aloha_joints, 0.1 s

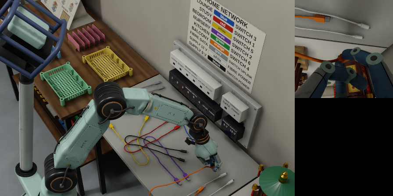R joints 21 17 95 -19 40 7, 505 -268 124, 19 -37 -91, 94 -20 28, 18, tips 0 29 103, 9 0 143, -13 -2 143. Torso joints 114. Base. Camera -269 -919 1465, 40 59 -70, 83 -56 1
[0.375, 0.295, 1.658, -0.326, 0.693, 0.120, 0.13, 0.000, 0.029, 0.103, 0.009, 0.000, 0.143, -0.013, -0.002, 0.143, 0.114, 0.000, 0.000, 0.000]

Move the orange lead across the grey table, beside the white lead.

[0.311, 0.325, 1.734, -0.480, 0.543, 0.249, 0.11, 0.000, 0.029, 0.102, -0.012, -0.005, 0.129, 0.005, -0.003, 0.133, 0.114, 0.000, 0.000, 0.000]
